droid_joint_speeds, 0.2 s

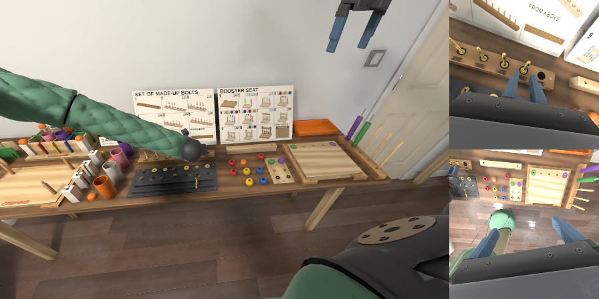R joints 20 119 0 116 124 -96 23, 490 -557 524, 0 0 -100, 0 -100 0, 110. L joints 105 8 -128 108 -143 56 -62, 755 -159 59, 67 -21 -71, -24 -97 7, 22. Torso joints 678. Base. Camera 138 -42 619, 69 -30 -66, -40 -92 0

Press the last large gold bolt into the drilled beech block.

[-0.02, 0.00, 0.01, 0.00, 0.00, 0.00, 0.00, 0.00, -0.36, 0.37, 0.52, 0.30, -0.11, 0.54, 1.27, 0.80, 0.000, 0.000, 0.000, 0.00]
